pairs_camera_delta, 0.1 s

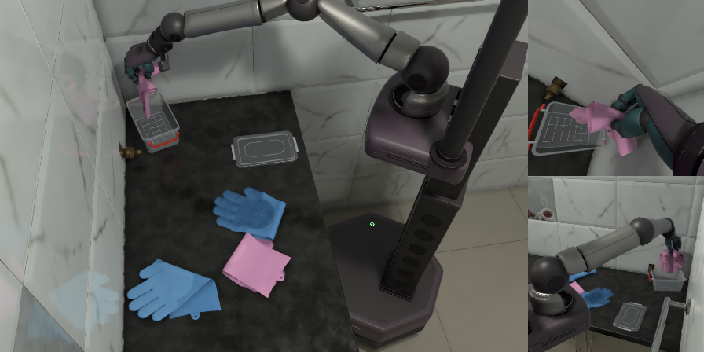R -366 -291 1512, -8 45 89, -100 0 -8, 5, tips 10 37 124, 23 56 125, 5 59 126, -13 52 122, -28 85 110. Camera 2129, -1 -60 -80

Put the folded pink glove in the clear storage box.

position x=-5 y=+29 z=+33 rotation rx=-0.1 ry=-4.7 rz=-4.7 grip=-5 thumb thumb_x=+10 thumb_y=+36 thumb_z=-19 index index_x=-3 index_y=-16 index_z=-7 middle middle_x=+0 middle_y=-14 middle_z=-6 ring ring_x=+0 ring_y=-1 ring_z=-1 little little_x=+1 little_y=+0 little_z=+0
